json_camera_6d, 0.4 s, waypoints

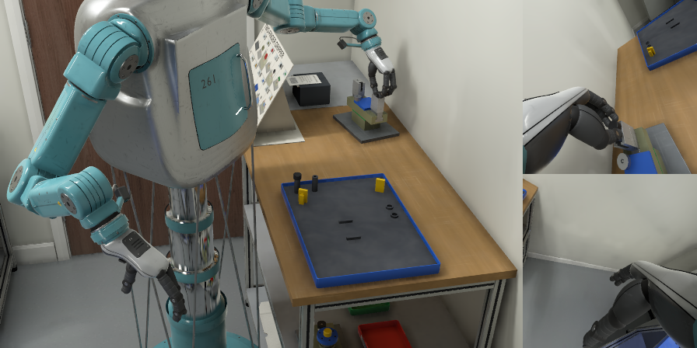R -189 217 1176, 1 85 52, 86 26 -44, 96, tips 15 -12 123, 21 106 124, 4 106 125. L 368 -255 2109, 1 85 52, -65 -39 66, 14, tips 16 -33 124, 24 -61 125, 6 -62 124. Base. Camera 1888, -1 -85 -52
{"right": {"position": [-0.189, 0.217, 1.176], "rotation": [0.509, -0.451, 0.733, 0.860, 0.258, -0.439], "gripper": 0.096, "thumb": [0.015, -0.012, 0.123], "index": [0.021, 0.106, 0.124], "middle": [0.004, 0.106, 0.125]}, "left": {"position": [0.368, -0.255, 2.109], "rotation": [-0.762, 0.345, -0.549, -0.648, -0.388, 0.656], "gripper": 0.014, "thumb": [0.016, -0.033, 0.124], "index": [0.024, -0.061, 0.125], "middle": [0.006, -0.062, 0.124]}, "base": [0.000, 0.000, 0.000]}

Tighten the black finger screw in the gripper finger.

{"right": {"position": [-0.188, 0.217, 1.176], "rotation": [0.509, -0.451, 0.733, 0.860, 0.258, -0.439], "gripper": 0.096, "thumb": [0.015, -0.012, 0.123], "index": [0.021, 0.106, 0.124], "middle": [0.004, 0.106, 0.125]}, "left": {"position": [0.368, -0.256, 2.108], "rotation": [-0.844, 0.280, -0.457, -0.536, -0.435, 0.723], "gripper": 0.000, "thumb": [0.016, -0.055, 0.115], "index": [0.022, -0.051, 0.122], "middle": [0.005, -0.051, 0.119]}, "base": [0.000, 0.000, 0.000]}
